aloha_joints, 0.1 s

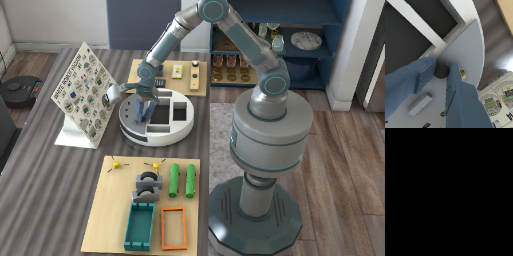R joints -1 35 111 14 25 48, 565 34 843, 17 11 -98, 84 50 21, 21. Torso joints 129. Base. Camera 338 1475 2103, 0 -74 -67, -100 -2 2
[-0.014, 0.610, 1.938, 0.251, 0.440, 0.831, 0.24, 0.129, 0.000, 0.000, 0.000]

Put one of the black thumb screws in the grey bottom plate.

[-0.046, 0.603, 1.953, 0.055, 0.403, 1.430, 0.13, 0.129, 0.000, 0.000, 0.000]
